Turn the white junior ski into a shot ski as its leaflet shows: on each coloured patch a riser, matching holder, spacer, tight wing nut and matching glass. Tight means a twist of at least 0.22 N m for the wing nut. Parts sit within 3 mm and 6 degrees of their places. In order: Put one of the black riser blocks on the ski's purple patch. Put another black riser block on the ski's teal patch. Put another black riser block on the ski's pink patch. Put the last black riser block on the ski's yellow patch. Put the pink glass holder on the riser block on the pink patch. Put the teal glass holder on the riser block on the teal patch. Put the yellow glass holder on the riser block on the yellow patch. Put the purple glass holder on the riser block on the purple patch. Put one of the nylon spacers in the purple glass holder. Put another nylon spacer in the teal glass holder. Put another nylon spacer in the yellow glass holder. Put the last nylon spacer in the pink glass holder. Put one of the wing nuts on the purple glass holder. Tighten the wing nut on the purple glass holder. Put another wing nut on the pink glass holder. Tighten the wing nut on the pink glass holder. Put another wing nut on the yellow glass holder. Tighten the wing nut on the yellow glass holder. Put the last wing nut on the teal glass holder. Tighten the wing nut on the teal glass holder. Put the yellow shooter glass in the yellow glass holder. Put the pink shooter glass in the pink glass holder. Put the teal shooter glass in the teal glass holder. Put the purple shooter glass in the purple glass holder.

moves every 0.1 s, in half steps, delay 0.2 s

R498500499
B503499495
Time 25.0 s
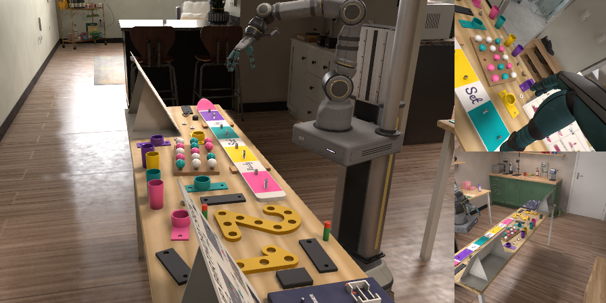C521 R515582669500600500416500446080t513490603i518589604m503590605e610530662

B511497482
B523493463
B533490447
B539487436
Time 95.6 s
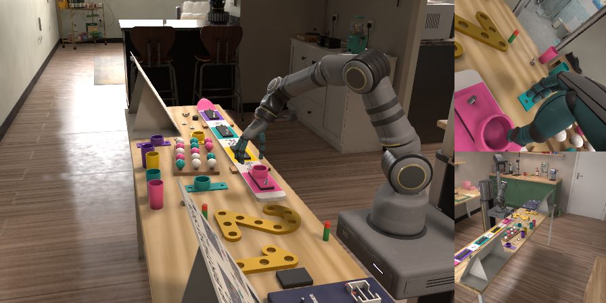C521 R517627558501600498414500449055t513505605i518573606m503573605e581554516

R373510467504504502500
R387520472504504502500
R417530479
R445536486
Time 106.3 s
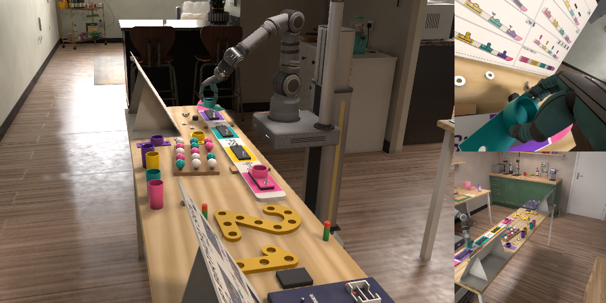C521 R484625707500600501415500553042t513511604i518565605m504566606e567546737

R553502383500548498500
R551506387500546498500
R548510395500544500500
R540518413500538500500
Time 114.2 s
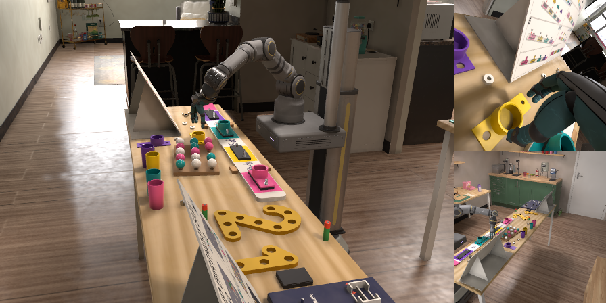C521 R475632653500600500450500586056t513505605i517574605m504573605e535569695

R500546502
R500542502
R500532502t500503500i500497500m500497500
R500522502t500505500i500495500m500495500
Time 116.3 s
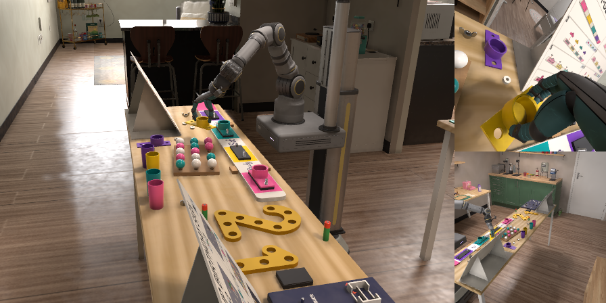C521 R480627652500600500408500540042t513511605i518566606m503565605e544556706

R572486488500408500500
R572492484500408500500
R570498478500408498500
R567498472500408498500
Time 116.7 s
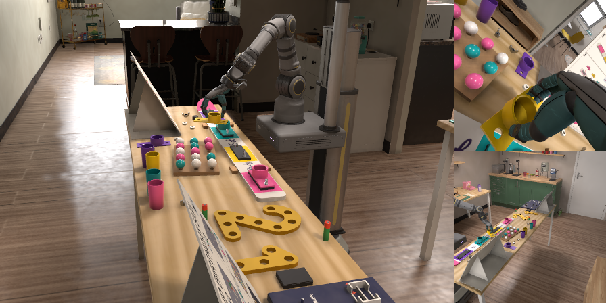C521 R491623650500600500401500489042t513511605i518566606m503565605e556549717

R561498463500408498500
R555498455500408500500
R547498445498408500500
R539498439498408500500
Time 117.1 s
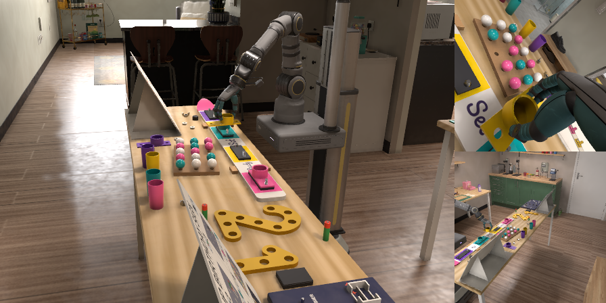C521 R502623646500600501419500441042t513511605i518566606m503565605e564547722

R530498433498408498500
R524500429500408498500
R520502425500406498500e405528470
R518504426498406498500
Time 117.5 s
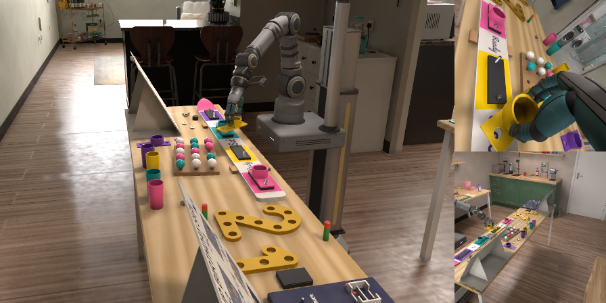C521 R509623636499600501459500409042t513511605i518566606m503565605e561547721

R516508428498406496500
R516516432498408496500
R513530442498416498500
R507542460498432498500
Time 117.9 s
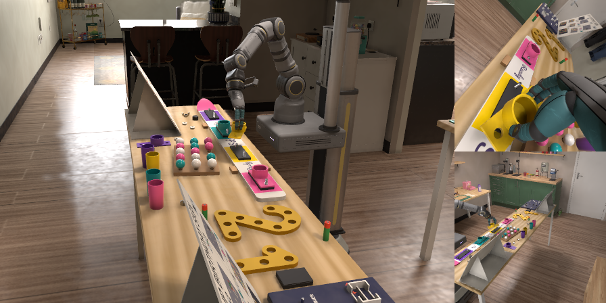C521 R512624624499600501510501401042t513511605i518566606m503565605e545553716

R504542480498452500500
hold
R502512498
R500502500
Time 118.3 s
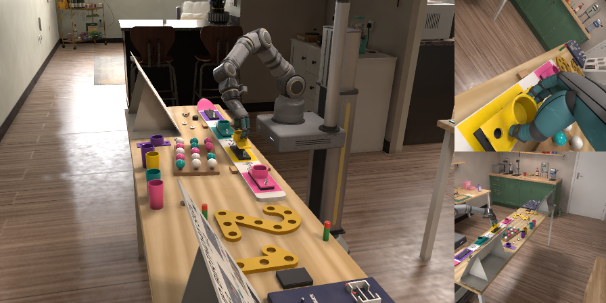C521 R513630617500600500546500411042t513511605i518566606m503565605e531563708

hold
hold
R496498502500500498500
R494500500500500496500
R492502500
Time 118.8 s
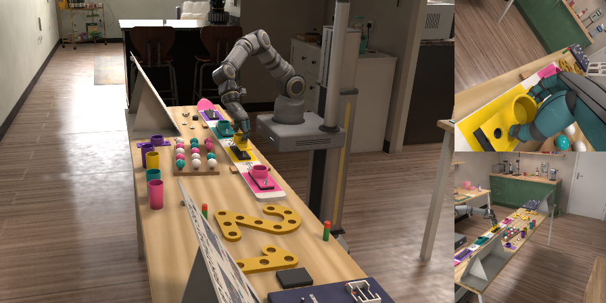C521 R513631617500600500548500412042t513511605i518566606m503565605e530565707

R494504500
R498506500
R500510502
R500514502
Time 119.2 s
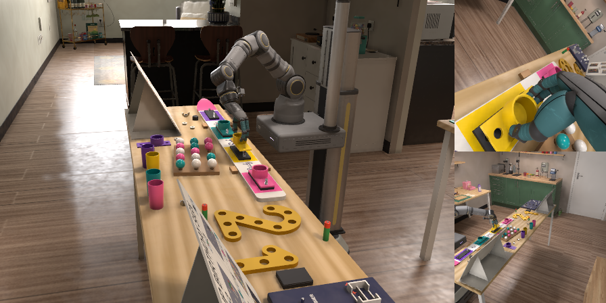C521 R512631617501600500548499412042t513511605i518566606m503565605e529566707

R500518502
R500520502
R500522502
R498520502
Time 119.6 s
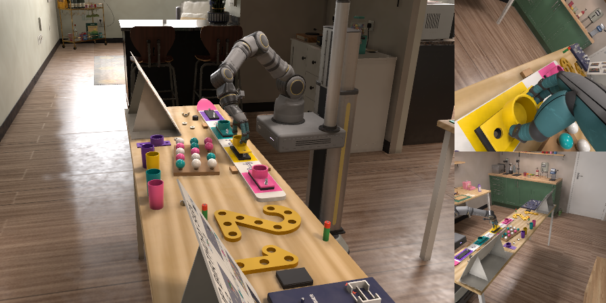C521 R513633617502600500548499412042t513511605i518566606m503565605e529567707

R498516502
hold
hold
hold
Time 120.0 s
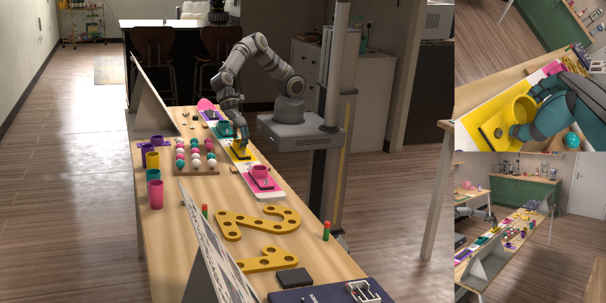C521 R512637617502600500548499412042t513511605i518566606m503565605e528568706

Rt500511499i499493499m501496499
R500500502500498500500t500504500i500498500m500499500
R500498502t500499500i500501500m500501500
R500498502500496500500t500499500i500501500m500501500
R500496500t500498500i500502500m500502500
R498492500t500498500i500502500m500502500
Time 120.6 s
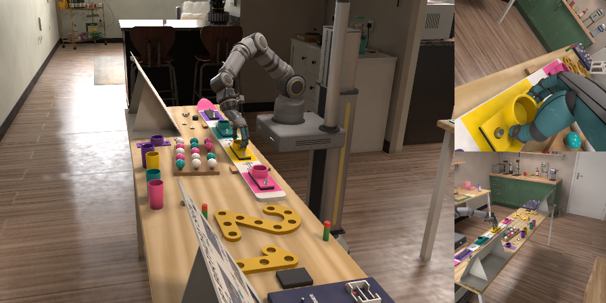C521 R513637617501600500549499413045t513510605i518568606m503567606e528568706

R494472500500506500500t500495500i500505500m500506500
R484454500500516500500t500497500i500503500m500504500
R450452495500538500500t500497500i500503500m500505500
R414462494500560500500t500499500
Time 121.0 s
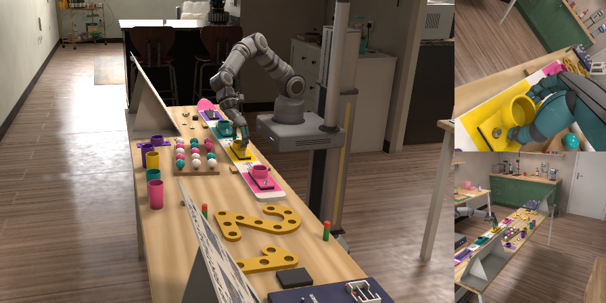C521 R512635616501600500549499413052t513506605i518571606m503571606e528568706

R384480499500576500500
R370488509500584500500
R369494523500588502500
R367498535500588502500
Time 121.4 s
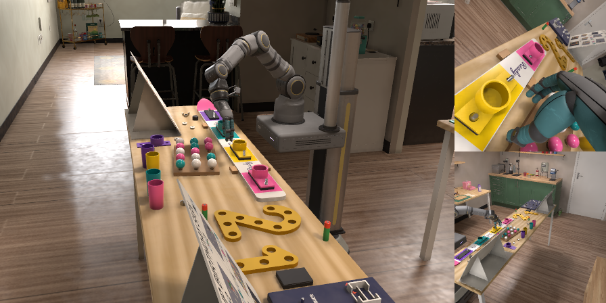C521 R499630616502600500518500402056t513505605i518573606m503574606e530566706

R369498545500590502500
R371498551500590502500
R373496555500590502500
R373498557500588502500
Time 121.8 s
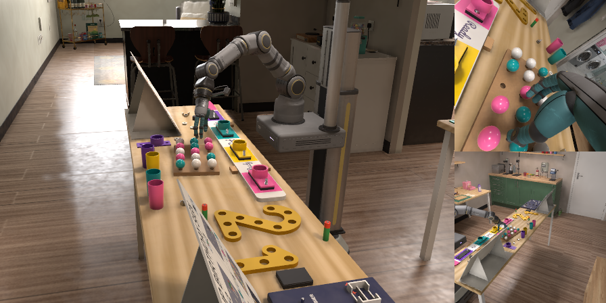C521 R478630621502600500469500405056t513505605i518573606m503574606e531565706

R373498559500588502500
R375500559500588502500
R383502557502584502500
R393506553502576502500
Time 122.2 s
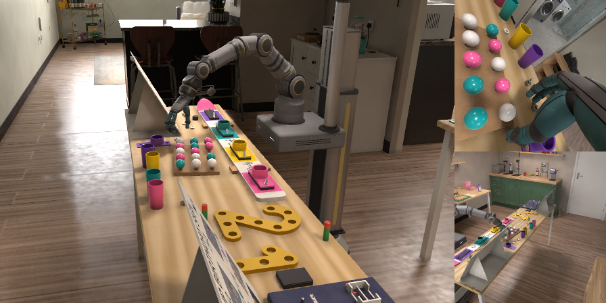C521 R457629630501600499428500431056t513505605i518573606m503574606e532566702

R417512542502562502500
R441518529502546502500
R466516517
R484510508500512502500
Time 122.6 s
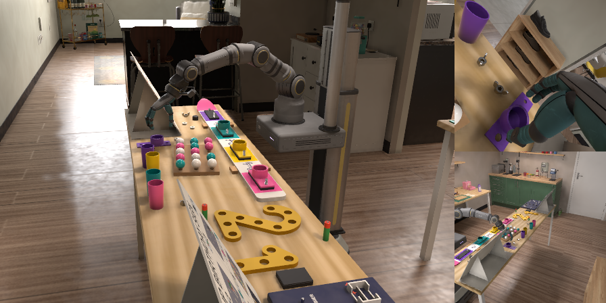C521 R441630639501600500406501466056t513505605i518573606m503574606e529574695

R494504504500504502500
hold
hold
R500498502
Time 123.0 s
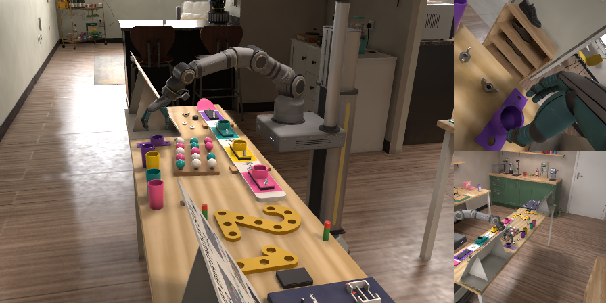C521 R438632640500600500404500474056t513505605i518573606m503574606e527578693

R500506502
R500520502
R500536502
R500546504
R500544502
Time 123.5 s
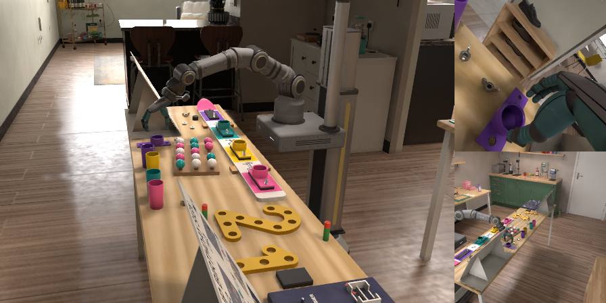C521 R438634640500600500404500474056t513505605i518573606m503574606e528578693

R500538502
R500528502t500504500i500496500m500495500
R500518502
Rt500504500m500495500
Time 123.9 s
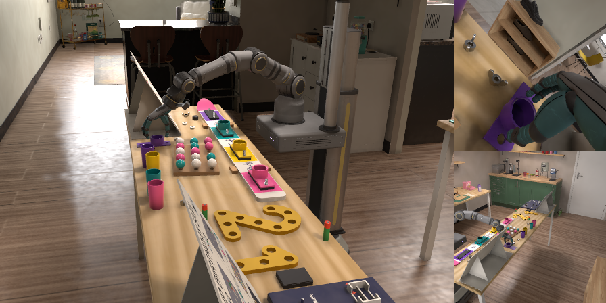C521 R438641640500600500404500474056t513505605i518573606m503574606e527579692

Rt500504500i500496500m500495500
Rt500504500i500496500m500494500
Rt500504500i500495500
Rt500499500i500498500m500500499
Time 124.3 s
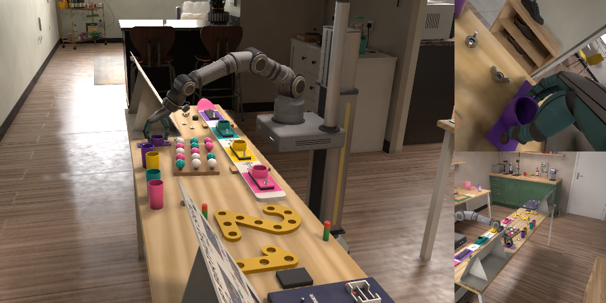C521 R438643640500600500404500474046t513509605i518568606m503568606e527580692

Rt500505499i500497499m500498499
Rt500511499i500495499m500497499
Rt501516498i499492499m500495499
Rt501514498
Rt501514498i499490499m501493499
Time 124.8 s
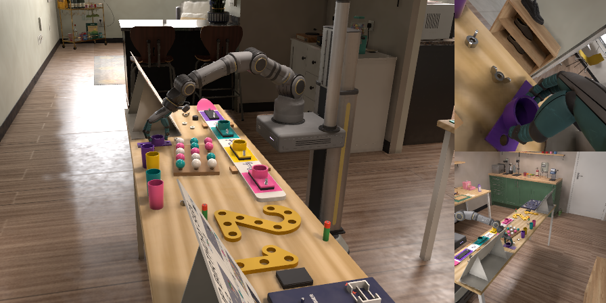C521 R438643640500600500404500474044t513510604i518566605m503566605e527580692

hold
hold
R502474502500496500500
R504450502500488500500
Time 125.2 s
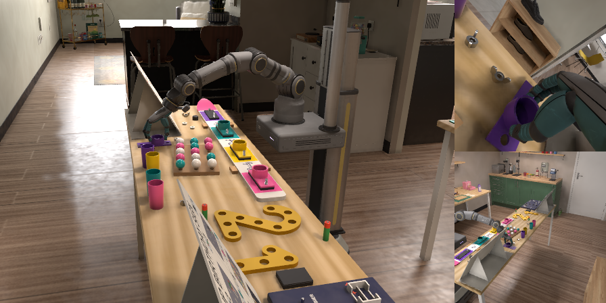C521 R438643640500600500404500474042t513511604i518566605m503566605e527580692

R514418508500476500500
R526404515500466500500
R553408529500458500500
R575426542500454500500
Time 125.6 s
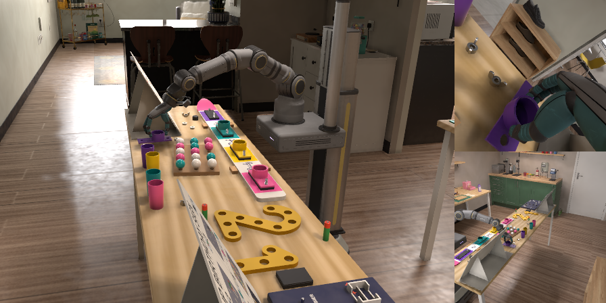C521 R439637640500600500405500469042t513510604i518565605m503566605e527577694

R591452558500452498500
R598474568500450498500
R594490584500450498500
R584498596500452498500
